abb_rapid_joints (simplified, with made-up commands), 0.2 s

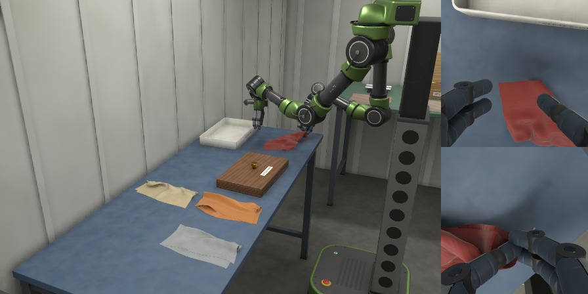R joints 19 -14 121 35 -89 118, 400 -263 909, 0 -2 -100, -66 -75 1, 0, tips 0 -2 141, 12 3 144, -12 7 146. L joints -23 31 77 35 -90 121, 603 -66 986, -1 2 -100, 4 -100 -2, 48, tips 0 33 145, 12 -32 147, -12 -32 147. Torso joints 698. Base. Camera -73 1870 1690, 39 -84 -38, -91 -42 -1
T_ROB_R: MoveAbsJ [18.6,-13.7,121.3,35.5,-89.3,118.0], v10, fine, tool0;
T_ROB_R: g_MoveTo 0.0;
T_ROB_R: Set_thumb [0.0,-1.7,141.0];
T_ROB_R: Set_index [11.5,2.8,143.6];
T_ROB_R: Set_middle [-11.5,7.0,145.7];
T_ROB_L: MoveAbsJ [-22.9,31.4,77.1,34.8,-89.8,120.9], v10, fine, tool0;
T_ROB_L: g_MoveTo 48.1;
T_ROB_L: Set_thumb [0.0,33.3,145.4];
T_ROB_L: Set_index [11.5,-32.0,146.7];
T_ROB_L: Set_middle [-11.5,-31.9,146.6];
Set_torso [698.1];
Set_base [0.0,0.0,0.0];

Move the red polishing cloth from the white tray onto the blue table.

T_ROB_R: MoveAbsJ [18.6,-13.7,121.1,35.6,-89.4,118.0], v10, fine, tool0;
T_ROB_R: Set_thumb [0.0,5.8,137.1];
T_ROB_R: Set_index [11.5,-4.2,140.2];
T_ROB_R: Set_middle [-11.5,-4.1,140.2];
T_ROB_L: MoveAbsJ [-22.9,31.4,77.1,34.9,-89.7,120.9], v10, fine, tool0;
T_ROB_L: g_MoveTo 49.9;
T_ROB_L: Set_thumb [0.0,33.8,145.4];
T_ROB_L: Set_index [11.5,-32.6,146.6];
T_ROB_L: Set_middle [-11.5,-32.5,146.6];
Set_base [-0.1,0.0,0.0];
